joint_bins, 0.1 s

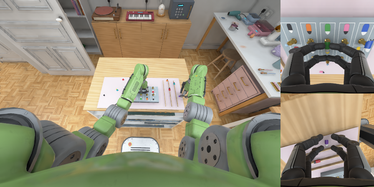R joints 20 1 65 24 139 119 -48, 503 -351 54, -11 2 -99, -97 21 11, 20, tips 18 -18 146, 18 18 147, -18 18 147, -18 -18 146. L joints -24 10 37 55 135 128 67, 518 2 59, -1 0 -100, 2 100 0, 8, tips 19 11 129, 18 -12 129, -18 -6 130, -18 6 130. Torso joints 774. Base. Camera 97 0 783, 48 1 -87, 2 -100 0

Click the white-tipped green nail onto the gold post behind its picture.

128 128 128 128 128 128 128 39 128 128 128 128 128 128 128 128 128 128 128 128 128 129 127 127 129 127 128 0 128 128 128 128 128 128 128 128 128 128 128 128 128 128 128 128
